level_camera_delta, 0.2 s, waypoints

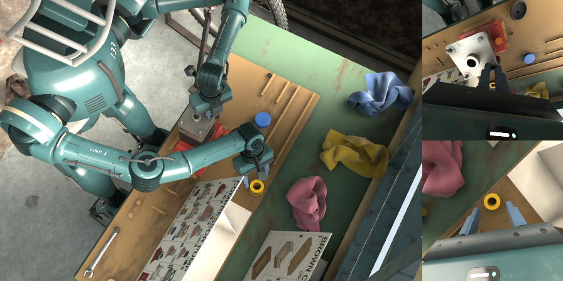R 121 1609 588, 13 97 -23, -87 0 -50, 58. L -12 1470 736, 0 100 0, 89 0 46, 12. Base. Camera 1696, -1 91 40, 100 1 0

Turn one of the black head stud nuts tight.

R500500501 L500499501500559500488 B500500500
